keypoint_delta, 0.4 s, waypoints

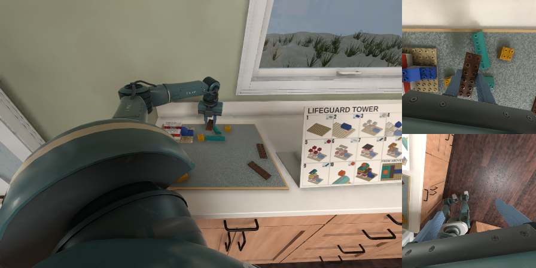R 445 33 -124, 0 100 0, 54 0 -84, 110. L 48 414 641, 4 98 18, 97 0 -22, 31. Base. Head 57 37. Camera 499, 0 60 80, 100 0 0

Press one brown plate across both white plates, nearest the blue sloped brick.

R500500500500500500500500500 L383499499463500509522500490
